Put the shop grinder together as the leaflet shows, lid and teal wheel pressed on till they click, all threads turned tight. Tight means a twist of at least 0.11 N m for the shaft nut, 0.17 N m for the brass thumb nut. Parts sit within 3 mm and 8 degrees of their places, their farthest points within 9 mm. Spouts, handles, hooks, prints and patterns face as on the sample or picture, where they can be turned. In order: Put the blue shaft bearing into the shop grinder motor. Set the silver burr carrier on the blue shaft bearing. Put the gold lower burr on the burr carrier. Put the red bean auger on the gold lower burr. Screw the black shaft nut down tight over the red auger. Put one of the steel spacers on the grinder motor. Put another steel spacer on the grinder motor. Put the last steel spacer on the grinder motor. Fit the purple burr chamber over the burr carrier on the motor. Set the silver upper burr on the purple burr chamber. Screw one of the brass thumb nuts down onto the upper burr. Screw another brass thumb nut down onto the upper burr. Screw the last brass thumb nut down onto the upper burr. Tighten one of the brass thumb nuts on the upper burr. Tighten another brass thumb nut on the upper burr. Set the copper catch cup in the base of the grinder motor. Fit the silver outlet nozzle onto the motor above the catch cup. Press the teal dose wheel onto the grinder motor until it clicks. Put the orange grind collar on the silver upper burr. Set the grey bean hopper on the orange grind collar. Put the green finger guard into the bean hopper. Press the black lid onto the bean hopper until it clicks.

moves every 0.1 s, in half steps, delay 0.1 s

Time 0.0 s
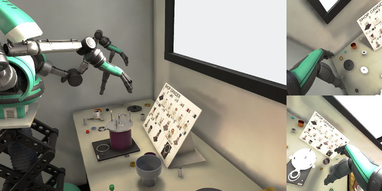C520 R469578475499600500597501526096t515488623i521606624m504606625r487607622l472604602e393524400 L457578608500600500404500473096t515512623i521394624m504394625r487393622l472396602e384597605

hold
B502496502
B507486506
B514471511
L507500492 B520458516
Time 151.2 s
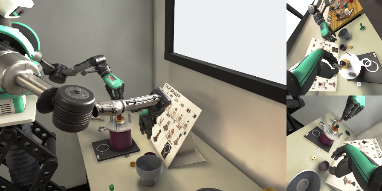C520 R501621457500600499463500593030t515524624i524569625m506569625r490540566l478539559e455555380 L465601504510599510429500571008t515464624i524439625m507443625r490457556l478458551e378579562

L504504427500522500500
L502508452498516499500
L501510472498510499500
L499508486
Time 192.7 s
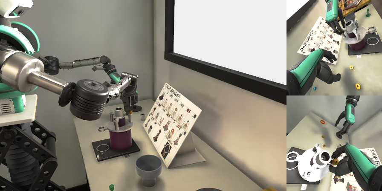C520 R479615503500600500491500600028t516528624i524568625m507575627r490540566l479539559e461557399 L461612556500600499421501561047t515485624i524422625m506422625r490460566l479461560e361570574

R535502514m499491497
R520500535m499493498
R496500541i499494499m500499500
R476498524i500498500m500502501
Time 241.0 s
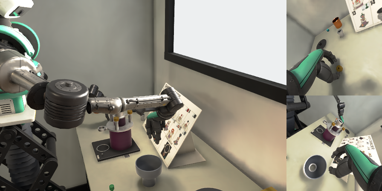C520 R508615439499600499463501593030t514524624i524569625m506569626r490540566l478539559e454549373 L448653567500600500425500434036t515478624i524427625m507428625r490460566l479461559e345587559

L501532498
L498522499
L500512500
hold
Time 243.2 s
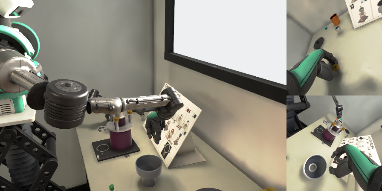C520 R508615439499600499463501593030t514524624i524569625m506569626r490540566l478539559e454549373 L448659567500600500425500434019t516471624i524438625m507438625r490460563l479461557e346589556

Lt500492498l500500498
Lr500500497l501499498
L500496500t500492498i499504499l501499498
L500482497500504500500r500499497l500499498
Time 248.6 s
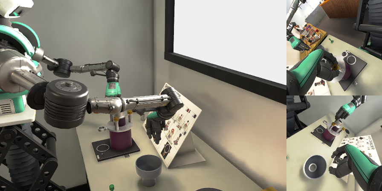C520 R508615439499600499463501593030t514524624i524569625m506569626r490540566l478539559e454549373 L457614510500600500494500600018t515471624i524439625m506438625r490457556l478458551e382572565

L499506502
L500498500
hold
hold
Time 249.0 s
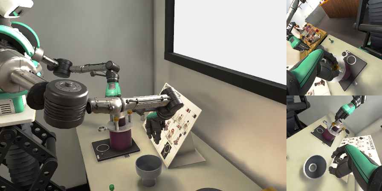C520 R508615439499600499463501593030t514524624i524569625m506569626r490540566l478539559e454549373 L457614510500600500494500600017t515471624i524439625m506438625r490457556l478458551e382572565

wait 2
Lt499490498m500506498
L499500502500516500500
L499500502500548500500
L500502500500574500500
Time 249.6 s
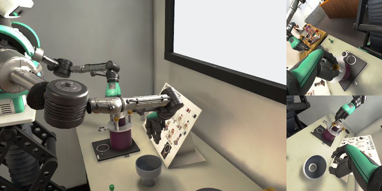C520 R508615439499600499463501593030t514524624i524569625m506569626r490540566l478539559e454549373 L457614510500600500498500600017t515471624i524439625m506438625r490457556l478458551e383572565

L500500500500586500500
L500500500500586500500
L500502500500586500500e565470464
L500500500500586500500e566448472
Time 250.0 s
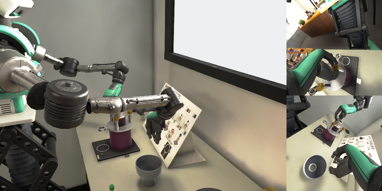C520 R508615439499600499463501593030t514524624i524569625m506569626r490540566l478539559e454549373 L457614510500600500551500586018t514471625i523439625m506438625r490457556l478458551e396569558

L500500500500588500500e565430477
L500500500500572500500e551436481
L500500500500538500500
L500500500500512500500
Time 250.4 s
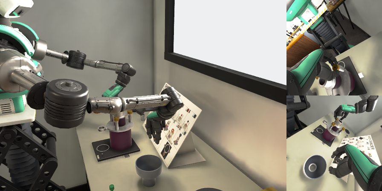C520 R508615439499600499463501593030t514524624i524569625m506569626r490540566l478539559e454549373 L457614510500600500590500544018t515471625i523439625m506438625r490457556l478458551e408557553

hold
hold
Lt500494499i500502500m500503499
L500502500500502500500t500499500i500501500m500501500e503488503
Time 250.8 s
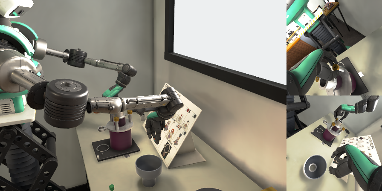C520 R508615439499600499463501593030t514524624i524569625m506569626r490540566l478539559e454549373 L457614510500600500592500539017t515471625i523439625m506438625r490457556l478458551e409556553

Lt500501500i500499500m500499500e506484502
L500500500500498500500t500501500i500498500m500498500
L500500500500476500500t500502500i500497500m500498500
L496498499500456500500t500503500i500497500m500497500e478504529
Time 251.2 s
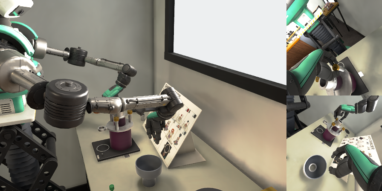C520 R508615439499600499463501593030t514524624i524569625m506569626r490540566l478539559e454549373 L457614510500600500592500538021t515473625i524437625m506437625r490457556l478458551e409554553

L479498503500464500500t500503500i500497500m500497500
L465498504500484500500m500497500
L478498495i500498500
L504500480t500497499
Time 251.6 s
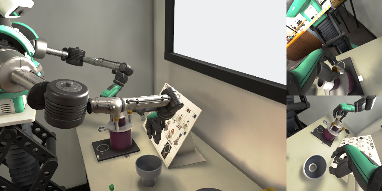C520 R508615439499600499463501593030t514524624i524569625m506569626r490540566l478539559e454549373 L453614511501600500582499557030t514479625i524434626m506434625r490457556l478458551e404555560

L519500469t499496499
L523498467t496495499
L535498487t494492499
L541498514t495489498
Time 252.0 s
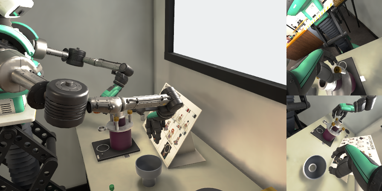C520 R508615439499600499463501593030t514524624i524569625m506569626r490540566l478539559e454549373 L456614507500600500582500558035t518483625i524433625m506433625r490457556l478458551e407556556

L524500531t499495499r500501502l500501501
L497500534t501499500
L483500538t501502501l500501501
L478500534t501502501i500507499r500500502l500500501
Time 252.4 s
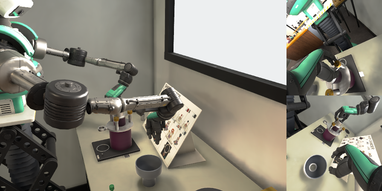C520 R508615438499600499463500593030t514524624i524569625m506569626r490540566l478539559e454549373 L460613510500600500582500557028t514473624i524427626m506433625r490458557l478459551e408555554

L465502510i499506498l500500502e477498530
L458502485i500502499m500507498e478500526
L476500469i500499500m500504499r500500502l500500502
L503498469m500501500l500500503
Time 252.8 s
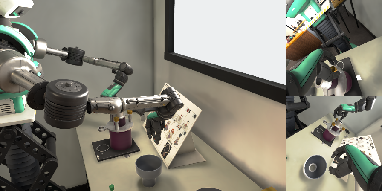C520 R508615439499600499463501593030t514524624i524569625m506569626r490540566l478539559e454549373 L453614512501600500582499557027t514475625i523434625m506432625r490458559l478459553e404555560

L519500466t499497499m500499500r500500502l500500502
L522500466t495495499r500500502
L533500486t492492498l501500501
L542498512t493489498
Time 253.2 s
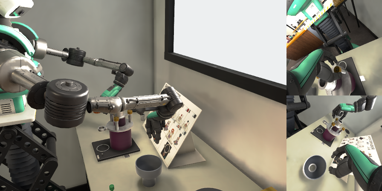C520 R508615439499600499463501593030t514524624i524569625m506569626r490540566l478539559e454549373 L456614507500600500582500558034t519482625i524433625m506433625r490458561l478459556e407555556

L524498531t498495499r500501501
L497498534t501500500r500501502l500501501
L482500537
L477500533i500507499
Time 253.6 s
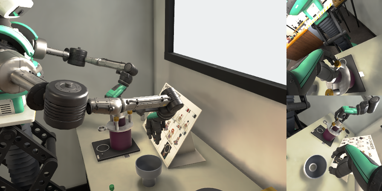C520 R508615438499600499463500593030t514524624i524569625m506569626r490540566l478539559e454549373 L460613510500600500582500557028t513472624i524427626m506432625r490459563l478459557e408555554

L465502510t501501500i499506499r500501501l500500501
L458502485i500502500m501506499e476502524
L476502469i500499500l501500501e495500506
L503498469m500501500r500500501
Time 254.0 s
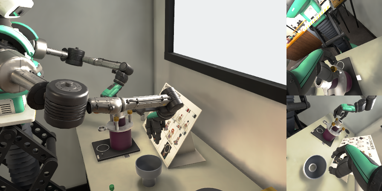C520 R508615439499600499463501593030t514524624i524569625m506569626r490540566l478539559e454549373 L454614512501600500582500557026t515474624i523434625m506432625r490460565l478460558e404555560

L519498466m500499500
L522498466t494496500l500501501
L533500486t491493499
L541500511t493490499
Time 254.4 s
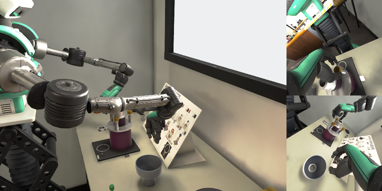C520 R508615439499600499463501593030t514524624i524569625m506569626r490540566l478539559e454549373 L456614507500600500582500558034t519482625i524432625m506432625r490460565l479460559e407555557

L525498529t498495499
L497498534t501499500
L482500537t502501500
L477502533i500507499
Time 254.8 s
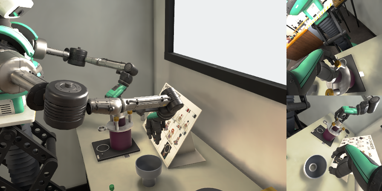C520 R508615438499600499463500593030t514524624i524569625m506569626r490540566l478539559e454549373 L460613510500600500582500557028t513473624i524427626m506432625r490460565l479461559e409555554

L465502510i500506499m500503499
L458502485i500502500m500506499e476502524
L476500469i500499500
L503498469m500501500
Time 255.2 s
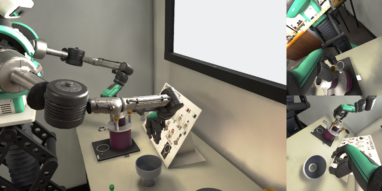C520 R508615439499600499463501593030t514524624i524569625m506569626r490540566l478539559e454549373 L454614512501600500582500557026t515474624i524434625m506432625r490460565l479461559e404555560

L517498465
L522498466
L534500485t491493499
L542500512t492489498
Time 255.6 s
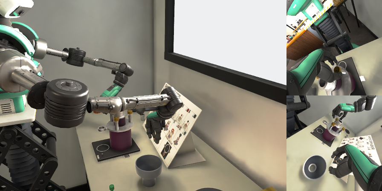C520 R508615439499600499463501593030t514524624i524569625m506569626r490540566l478539559e454549373 L456614507500600500582500558034t520482625i524432625m506433625r490460566l479461559e407555556

L524498531t497494499
L497498534t501500500
L482500537i500505500
L477500533i500507499
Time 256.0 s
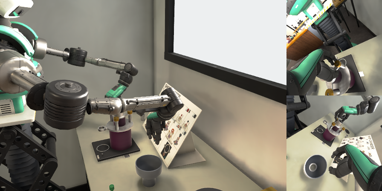C520 R508615438499600499463500593030t514524624i524569625m506569626r490540566l478539559e454549373 L460614510500600500582500557027t513472624i524427626m506433625r490460566l479461559e408555554

L464502511i499507499e475498532
L458502485i500502500
L476500469i500499500m500503499
L505498467
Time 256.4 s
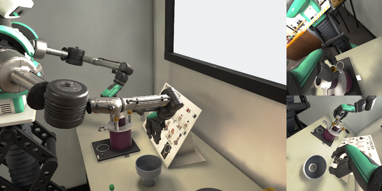C520 R508615439499600499463501593030t514524624i524569625m506569626r490540566l478539559e454549373 L453614512501600500582499557026t514474624i524434625m506432625r490460566l479461559e404555560

L517500465
L522500466m500499500
L533500486t492492499
L542498512t493489498
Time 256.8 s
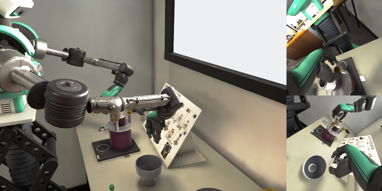C520 R508615439499600499463501593030t514524624i524569625m506569626r490540566l478539559e454549373 L456614507500600500582499558034t519482625i524433625m506433625r490460566l479461559e407555556

L524498531t498495499
L497498534t501500500
L482500537t502502501
L477502533i500507499
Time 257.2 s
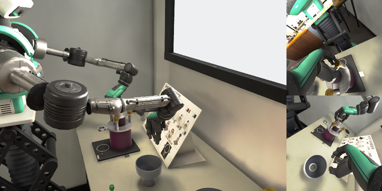C520 R508615438499600499463500593030t514524624i524569625m506569626r490540566l478539559e454549373 L460614510500600500582500557028t513472624i524427626m506432625r490460566l479461559e408555554

L465502510i499506499m500503499e475498529
L458502485t501500500i500502500m501506499
L476500469i500499501
L503500469i500499500m500501500
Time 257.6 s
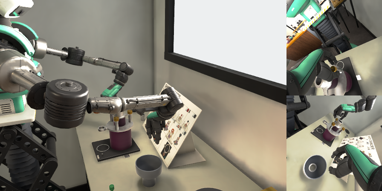C520 R508615439499600499463501593030t514524624i524569625m506569626r490540566l478539559e454549373 L454614512501600500582499557027t515474625i524434625m506432625r490460566l479461559e404555560

L517498465i500499500
L522500466t494496499
L533500486t491492498
L541498514t492489498
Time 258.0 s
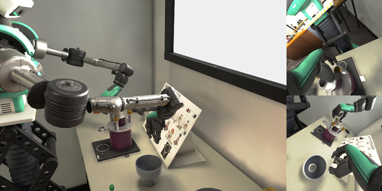C520 R508615439499600499463501593030t514524624i524569625m506569626r490540566l478539559e454549373 L456614507500600500582500558035t520482625i524432625m506433625r490460566l479461559e407556556

L524498531t498495499
L497498534t501500500
L482500537i500505499
L477500533t502502501i500507499
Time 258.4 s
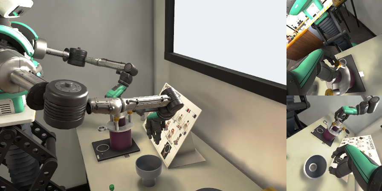C520 R508615438499600499463500593030t514524624i524569625m506569626r490540566l478539559e454549373 L460614510500600500582500557028t513472624i524427626m506433625r490460566l479461559e408555554

L465502510i499506499e477498530
L456502486i500501500m501506499
L466500481
Li500499500m500501500
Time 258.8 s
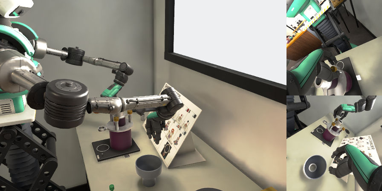C520 R508615439499600499463501593030t514524624i524569625m506569626r490540566l478539559e454549373 L453614512501600500582499557026t515474625i524434625m506432625r490460566l479461559e404555560

Li500499500m500499500
L500500497
Lt499498499
hold
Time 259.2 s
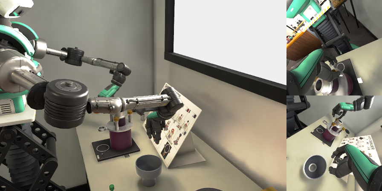C520 R508615439499600499463501593030t514524624i524569625m506569626r490540566l478539559e454549373 L452614511500600500582500557029t516476625i524432625m507432625r490460566l479461559e403555561

L504500493t498497499
L513500482
L521498473
L523498464t494497499
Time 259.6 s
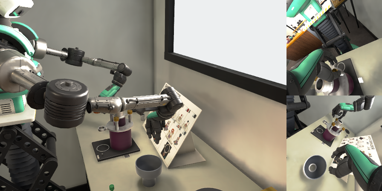C520 R508615439499600499463501593030t514524624i524569625m506569626r490540566l478539559e454549373 L453614510500600500582500558029t521476624i524432625m507432625r490460566l479461559e404556560

L529498472t490495499
L542498497t488490498
L534498522t493489498
L510500535t500499500
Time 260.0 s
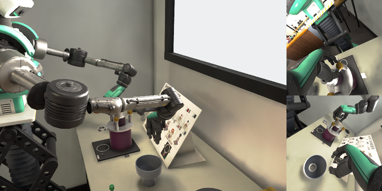C520 R508615439499600499463501593030t514524624i524569625m506569626r490540566l478539559e454549373 L460614507500600500582500557025t512472624i524432625m507432625r490460566l479461559e409555554

L487500536t503502501
L479502540t504503501i500505499
L472500523i500507499e475496532
L459502496m500505499e474500530
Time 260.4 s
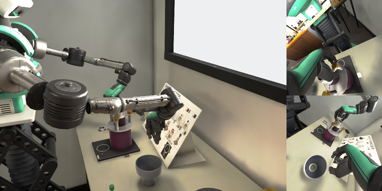C520 R508615439499600499463500593030t514524624i524569625m506569626r490540566l478539559e454549373 L458614513500600500582500557029t514473624i524431625m506427626r490460566l479461559e407555556

L466500476i500501500m500506499
L490500468t500501500i500499500m500502499
L512498468m499500500
L518500463m500499500
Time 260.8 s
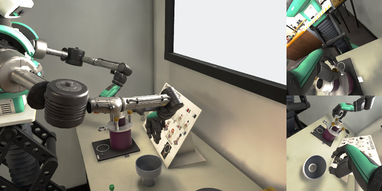C520 R508615439499600499463501593030t514524624i524569625m506569626r490540566l478539559e454549373 L453614510500600500582499558030t519478625i524433625m506433625r490460566l479461559e404555560

L528500474t493494499
L541498498t490491499
L536498523t494490498
L511498533t499498500
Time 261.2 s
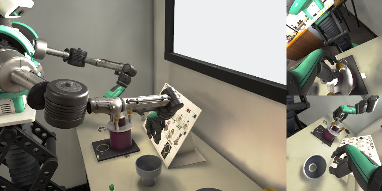C520 R508615439499600499463501593030t514524624i524569625m506569626r490540566l478539559e454549373 L460614507500600500582500557027t514474624i524432625m506432625r490460566l479461559e409555554

L487500536t502501500
L479500540i500506499
L472500523i499507499e475496532
L457502498i499504500e474500530
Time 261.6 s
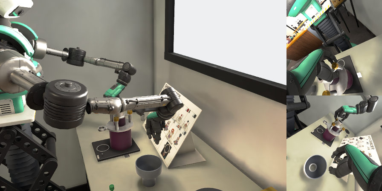C520 R508615439499600499463500593030t514524624i524569625m506569626r490540566l478539559e454549373 L458614513500600500582500557030t515474624i524431625m506426626r490460566l479461559e407555556

L464502474i500501500m500506499
L490500468i500499500m500502500
L513498466m500501500
L520498464m500499500
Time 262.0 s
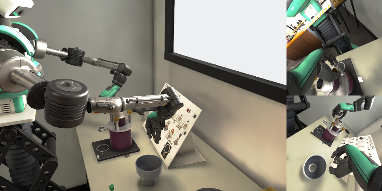C520 R508615439499600499463501593030t514524624i524569625m506569626r490540566l478539559e454549373 L453614510500600500582499558029t520477625i524433625m506433625r490460566l479461559e404555560

L529500475t491496500
L542500497t488493499
L537498518t490491498
L511498530t499497499
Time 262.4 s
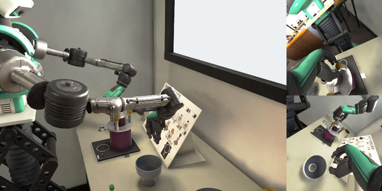C520 R508615439499600499463501593030t514524624i524569625m506569626r490540566l478539559e454549373 L460614507500600500582500557027t514474624i524432625m506432625r490460566l479461559e409555554

L487500536t502500500
L479500540t503502501i500506499
L472500523i500507499
L460502497i500505500m501505499e474500530
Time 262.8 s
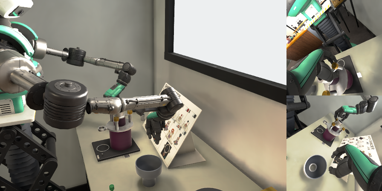C520 R508615439499600499463500593030t514524624i524569625m506569626r490540566l478539559e454549373 L458614513500600500582500557030t514474624i524431625m506427627r490460566l479461559e407555556

L464502474i500501500m500506499e486500517
L490500468i500499500m500502500
L512498468
L518498463t497496499m500499500
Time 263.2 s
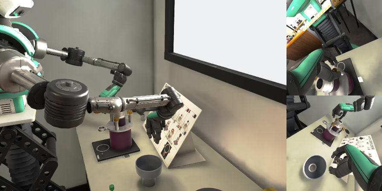C520 R508615439499600499463501593030t514524624i524569625m506569626r490540566l478539559e454549373 L453614510500600501582499558030t520478625i524433625m506433625r490460566l479461559e404555560

L526498475t493494499
L541498498t490490498
L536498523t494490498
L511498533t500498499
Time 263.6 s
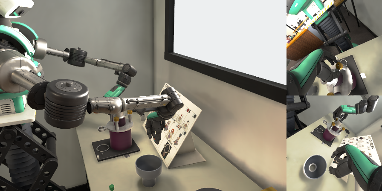C520 R508615439499600499463501593030t514524624i524569625m506569626r490540566l478539559e454549373 L460614507500600500582500557026t513474624i524432625m506432625r490460566l479461559e409555554

L487500536t502501501
L480502538i500506499
L482500521500480500500i500507499
L488500492500444500500t501501500i500505500m501505499e460506540
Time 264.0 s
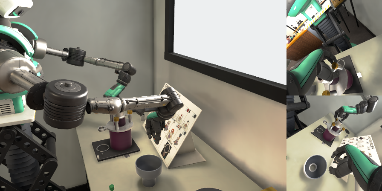C520 R508615439499600499463500593030t514524624i524569625m506569626r490540566l478539559e454549373 L458614513500600500582500558030t514474625i524431625m506426627r490460566l479461559e407555556

L494500476500416500500i500501500m500507498e448510548
L497498482500404500500i500499500m500506498e439510553
L498500493500402500500m500501500e429510555
L498498499498402499500
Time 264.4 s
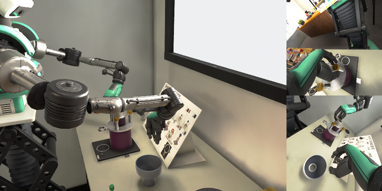C520 R508615439499600499463500593030t514524624i524569625m506569626r490540566l478539559e454549373 L457614510500600501537499593026t515474624i524433625m506434625r490460566l479461559e397557565

L497500500497424500500
L497502500497460500500m500499500
L500504500
L501504498500498500500
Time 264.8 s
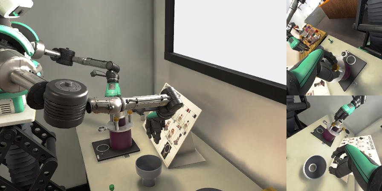C520 R508615439499600499463501593030t514524624i524569625m506569626r490540566l478539559e454549373 L457614510500600500495500600027t515474624i524433625m507432625r490460566l479461559e386558573

hold
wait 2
Lt500495500i500504500m500504501
L500500500500502500500
Lt500495500i500505500m500504500
